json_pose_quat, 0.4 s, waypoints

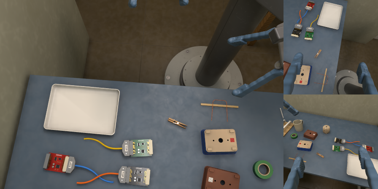R 424 -86 395, 52 65 -54, 84 -49 22, 124. L 392 165 358, 42 -40 -81, -69 -72 0, 124. Camera 746 211 975, -20 -23 -95, -74 67 -1
{"right": {"position": [0.424, -0.086, 0.395], "rotation": [0.148, -0.736, -0.481, -0.454], "gripper": 0.124}, "left": {"position": [0.392, 0.165, 0.358], "rotation": [0.114, 0.883, -0.354, 0.286], "gripper": 0.124}}

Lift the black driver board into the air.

{"left": {"position": [0.417, 0.170, 0.343], "gripper": 0.090}}
